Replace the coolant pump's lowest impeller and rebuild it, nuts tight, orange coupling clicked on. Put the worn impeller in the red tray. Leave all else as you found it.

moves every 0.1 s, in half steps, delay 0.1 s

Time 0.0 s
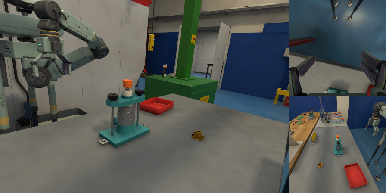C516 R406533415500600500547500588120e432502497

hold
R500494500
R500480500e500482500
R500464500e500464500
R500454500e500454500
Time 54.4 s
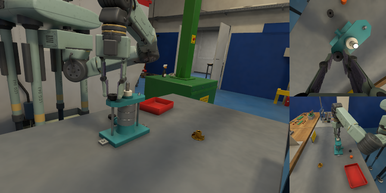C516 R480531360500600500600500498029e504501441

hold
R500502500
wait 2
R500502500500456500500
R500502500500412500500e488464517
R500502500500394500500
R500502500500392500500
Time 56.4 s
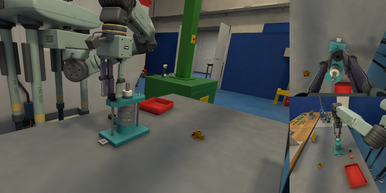C516 R480531360500600500407500536029e500489445

R500502500498392499500e502504501
R500502500498392499500e503506499
R500502500500392500500e500500500
R498502499500392500500e503504499
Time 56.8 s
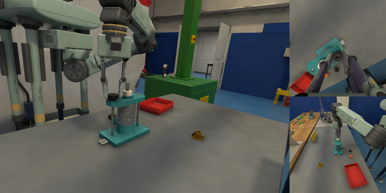C516 R480531360500600500405500468029e500490446

R498502499500392500500e497496501
R500502500500392500500e500500500
R500502500500392500500e500500500
R500502500500394500500e503504499
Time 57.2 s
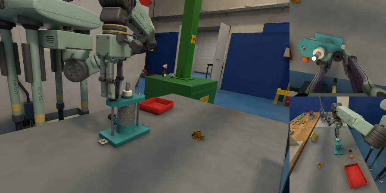C516 R480531360500600500465500406029e500490446

R500502500500390500500e503506497
R500502500500390500500e500500500
R500502500500394500500
R500502500500400500500e495490502
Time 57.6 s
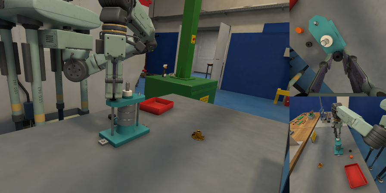C516 R480531360500600500543500410029e499488446

R500502500500436500500e503508497
R500502500500476500500
hold
hold
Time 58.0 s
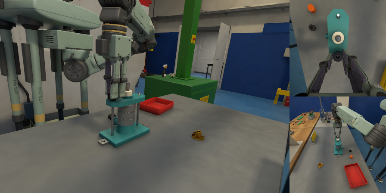C516 R480531360500600500574500432029e500489446

R500502500500502500510
R500502500500502500507
hold
hold
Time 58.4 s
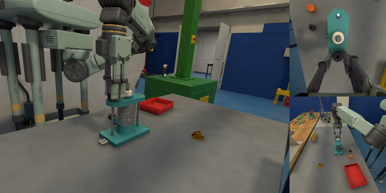C516 R480531360500600500573500432037e500489446

R500498500500524500500
R500500500500568500500
R501500498500602500500
R501502498500612500500e520548480
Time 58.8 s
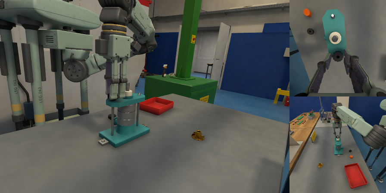C516 R480531360500600500556500417036e501491445

R500500500500612500500e514536484
R499500502501614498500e506516494
R499500502501616498500e501504498
R500500500500614500500e501502498
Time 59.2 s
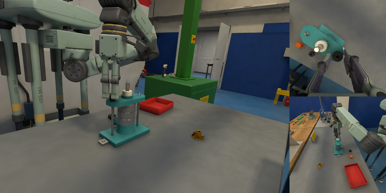C516 R480531360500600500477500403036e504498442

R501500498500614500500e497494501
R500500500500616500500e500500500
R499500502500612500500e499498502
R500500500500614500500e500500500
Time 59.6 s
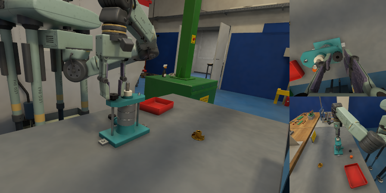C516 R480531360500600500408500461036e504498442

R500500500500614500500e497494501
R500500500500614500500e501504496
R502500501501612498500e500500500
R500502500500614500500e499496502
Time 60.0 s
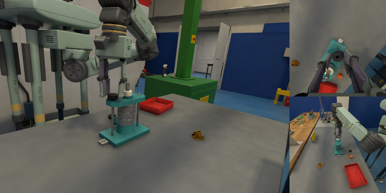C516 R480531360500600500405500533036e504498442

R500500500500616500500e499496502
R500500500500614500500e501502498
R500500500500616500500e501504498
R500500500500614500500e501502498
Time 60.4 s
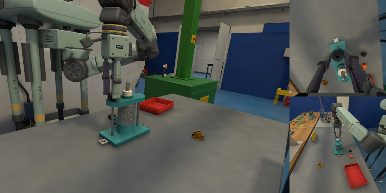C516 R480531360500600500471500596036e504498442

R500500500500612500500e501502498
R500500500500614500500e497494501
R500500500500614500500e501502498
R500500500501616498500e500500500
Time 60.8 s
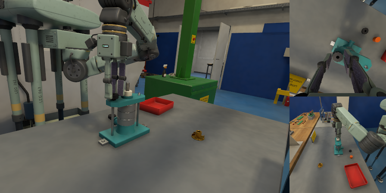C516 R480531360500600500541500591036e504498442

R500500500500588500500e497494501
R500500500500546500500
hold
hold
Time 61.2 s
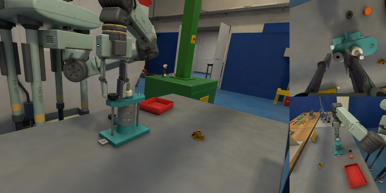C516 R480531360500600500587500550036e503498442

R500500500500500500463
hold
hold
hold
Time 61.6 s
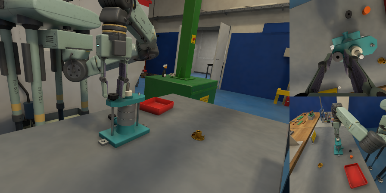C516 R480531360500600500587500549031e503498442

hold
hold
hold
hold
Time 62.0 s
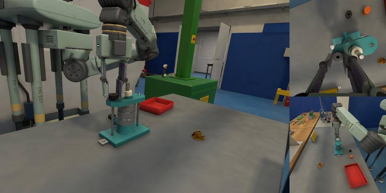C516 R480531360500600500587500550030e503498442

R500500500500474500500
R500500500500430500500
R500500500500398500500
R500500500500388500500
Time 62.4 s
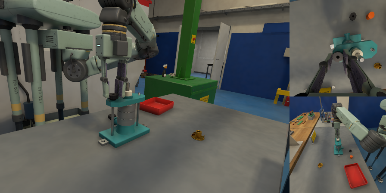C516 R480531360500600500566500575029e502493444

R500500500500386500500e488476509
R500500500500386500500e497494503
R500500500500386500500e500498500
R500500500500386500500e499494504
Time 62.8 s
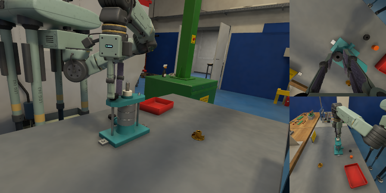C516 R480531360500600500500500600029e500490445

R500500500500384500500e497494503
R500500500500386500500e500502500
R500500500500388500500e499498502
R500500500498386499500e502502501
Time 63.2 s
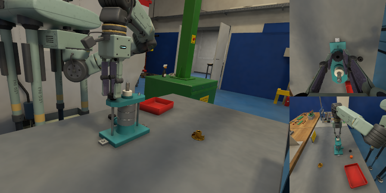C516 R480531360500600500425500567029e500489445

R500500500498384499500e501502503
R500500500500386500500e499498502
R500500500500386500500e500502500
R498500499498384499500e499498502
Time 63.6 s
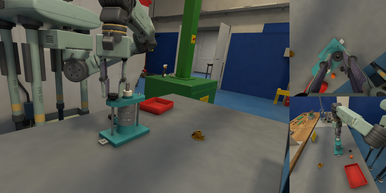C516 R480531360500600500402500478029e500489445

R498500499498388499500e500500500
R498500499500386500500e500500500
R500500500500388500500e500500500
R500500500500386500500e502502501
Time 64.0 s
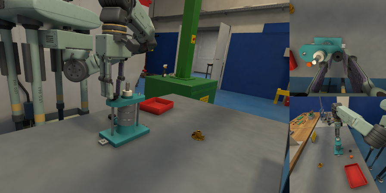C516 R480531360500600500441500419029e500489446

R500500500500386500500e499498502
R498500499500386500500e500500500
R500500500500386500500e500500500
R500500500500386500500e499498502
